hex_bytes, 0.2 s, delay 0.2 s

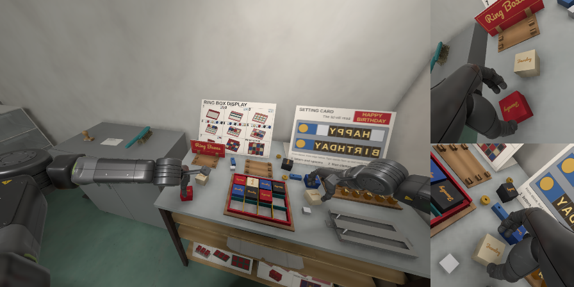R 389 478 351, 0 100 0, -6 0 100, 56, tips 15 12 124, 24 82 125, 7 82 125, -10 40 66, -21 39 60. L -130 478 377, -1 100 0, 11 0 -99, 56, tips 14 -11 125, 24 -82 126, 6 -82 126, -10 -40 66, -21 -39 59. Base. Head 15 31. Camera 542, -1 58 82, 100 2 0

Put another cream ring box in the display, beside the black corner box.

7F981B87A8018007F16AB80080080080080080080080080080080080080080080080080080080080080069A800800800800800800800800800800800800800800800800800800800800
